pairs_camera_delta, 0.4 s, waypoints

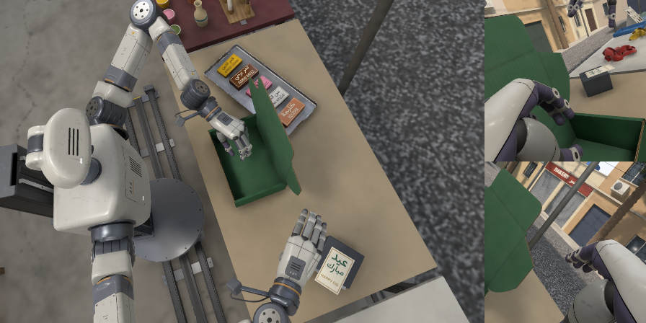R 136 178 721, 28 -21 94, 33 -89 -30, 96, tips 15 -12 123, 21 106 124, 4 106 125, -13 107 122, -28 104 102. L -14 -24 926, 28 75 59, -77 -19 61, 33, tips 15 -23 124, 24 -71 126, 7 -71 125, -10 -40 66, -21 -39 60. Base. Camera 1029, -4 -32 -95

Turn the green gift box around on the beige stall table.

R: position x=+0 y=+0 z=+0 thumb thumb_x=+0 thumb_y=+0 thumb_z=+0 | L: position x=-3 y=+0 z=+12 rotation rx=-1.7 ry=-7.1 rz=-1.4 grip=-1 thumb thumb_x=+0 thumb_y=+1 thumb_z=+0 middle middle_x=+0 middle_y=-1 middle_z=+0 ring ring_x=+0 ring_y=+0 ring_z=+0 little little_x=+1 little_y=+0 little_z=+0 | base forward=+0 left=+0 turn_left=+0.0
